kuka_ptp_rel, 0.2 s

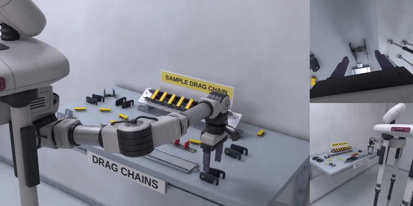R joints 78 100 -89 86 -80 91 84, 710 -322 918, 0 0 -100, -97 -24 0, 78. Torso joints 581. Base. Camera -379 -1183 1674, 64 68 -37, 74 -67 4

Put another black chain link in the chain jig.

PTP_REL {A1 -0.15, A2 -1.20, A3 -1.03, A4 0.48, A5 -1.34, A6 -1.66, A7 0.45}
